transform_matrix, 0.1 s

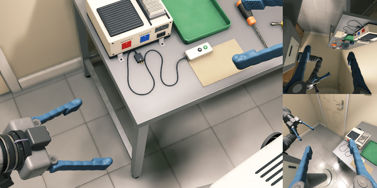R 344 -62 497, 38 72 -58, 88 -47 -2, 124. L 278 252 334, 22 -80 -56, 97 24 4, 124. Camera -7 252 1059, 43 -15 -89, -25 -97 4
right matrix: 0.287 0.880 0.378 0.344 0.500 -0.474 0.725 -0.062 0.817 -0.019 -0.576 0.497; gripper: 0.124
left matrix: -0.101 0.970 0.222 0.278 0.554 0.240 -0.797 0.252 -0.826 0.043 -0.562 0.334; gripper: 0.124

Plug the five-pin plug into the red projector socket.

left matrix: -0.108 0.969 0.222 0.279 0.556 0.244 -0.795 0.252 -0.824 0.038 -0.565 0.334
